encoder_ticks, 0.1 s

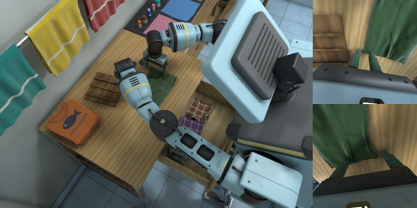R joints 112 19 -82 61 80 -91 -46, 642 -149 823, -1 0 -100, 100 -3 -1, 99. L joints 115 -3 -81 32 80 -90 -57, 671 48 837, 0 -1 -100, -100 3 0, 25. Torso joints 349. Base. Camera 262 494 1811, 24 -41 -88, -87 -48 -2
3323,2262,1118,2744,2962,1014,1519,99,3360,2009,1122,2412,2956,1028,1402,25,349,0,0,2048

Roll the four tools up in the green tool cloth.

3327,2234,1121,2680,2960,1017,1483,96,3360,2009,1122,2410,2956,1028,1400,25,349,0,0,2048
